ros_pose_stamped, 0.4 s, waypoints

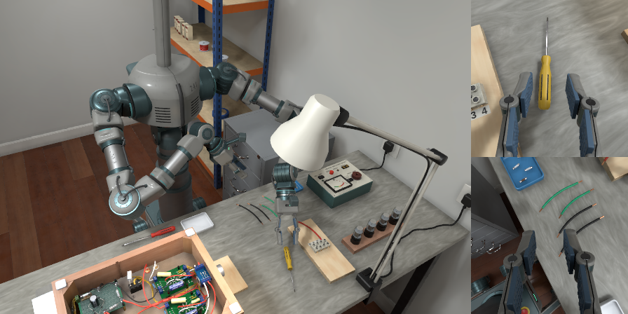R 360 123 154, 30 56 -77, 88 -48 -1, 32. L 640 118 69, 64 -37 -67, -49 -87 1, 38. Base. Camera 1165 -449 981, -66 44 -61, 54 84 3
right_pose: {position: {x: 0.3603, y: 0.1229, z: 0.1544}, orientation: {x: -0.810, y: -0.480, z: -0.288, w: 0.177}}
right_gripper: {position: 0.0318}
left_pose: {position: {x: 0.6405, y: 0.1176, z: 0.0694}, orientation: {x: 0.884, y: -0.230, z: 0.392, w: 0.110}}
left_gripper: {position: 0.0384}
base: {forward: 0.0000, left: 0.0000, turn_left: 0.000}

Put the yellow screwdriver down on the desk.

right_pose: {position: {x: 0.3605, y: 0.1229, z: 0.1541}, orientation: {x: -0.807, y: -0.480, z: -0.294, w: 0.178}}
left_pose: {position: {x: 0.6303, y: 0.1227, z: 0.1381}, orientation: {x: 0.884, y: -0.233, z: 0.390, w: 0.112}}
